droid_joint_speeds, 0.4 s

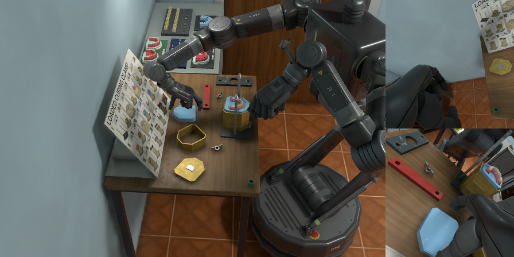R joints 81 19 -91 31 110 -109 -144, 523 -241 46, -1 0 -100, -92 38 1, 96, tips 15 -12 123, 24 105 124, 6 105 125, -10 40 66, -21 39 60. L joints 90 50 -48 120 72 -109 58, 431 215 354, 1 0 -100, -100 0 -1, 19, tips 17 -23 107, 17 -71 108, 6 -43 74, -10 -40 66, -22 -39 59. Torso joints 282. Base. Camera 947 1007 1219, -24 -67 -70, -93 37 -3

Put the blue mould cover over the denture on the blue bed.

[-0.08, -0.09, 0.00, -0.19, -0.06, 0.04, -0.13, 0.19, 0.000, 0.026, 0.004, -0.001, -0.035, 0.002, 0.000, -0.034, 0.000, 0.000, 0.000, 0.000, 0.000, 0.000, 0.000, 0.00, 0.00, 0.00, 0.00, 0.00, 0.00, 0.00, 0.81, 0.000, 0.000, 0.000, 0.000, 0.000, 0.000, 0.000, 0.000, 0.000, 0.000, 0.000, 0.000, 0.000, 0.000, 0.000, 0.000, 0.000, 0.000, 0.000]
